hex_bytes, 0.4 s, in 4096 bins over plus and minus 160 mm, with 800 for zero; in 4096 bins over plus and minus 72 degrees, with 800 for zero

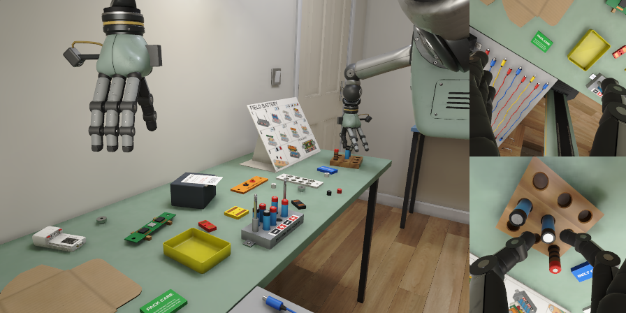R 493 349 1390, 1 100 0, 22 0 -98, 29, tips 0 -24 145, 23 102 130, 0 22 147, -23 102 130. L -165 103 524, 0 100 0, 13 0 99, 126, tips 0 76 145, 23 -74 147, 0 -74 147, -23 -74 147. Base. Camera 428, 0 27 96, 100 1 0

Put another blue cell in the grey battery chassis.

7FC7FD839800800800C7C8008197FF8008008008007DC803800800800800800800800800800000800800800800800800800800800800800800800800800
